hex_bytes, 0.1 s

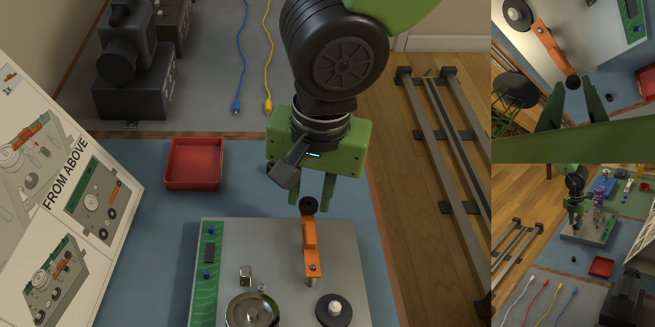R 78 453 373, 0 100 0, -95 0 31, 31. Base. Camera 540, -1 71 70, 100 1 0

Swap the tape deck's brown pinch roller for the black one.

8008008008018029F7B40800800800
